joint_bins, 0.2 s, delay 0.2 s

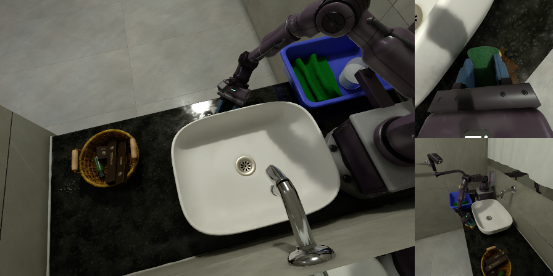R joints 53 68 0 84 62 57 33, 371 -268 830, 53 52 -67, 71 -71 1, 39. Camera 491 63 1497, -5 -35 -93, -97 24 -4

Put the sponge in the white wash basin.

125 135 126 109 125 134 140 100
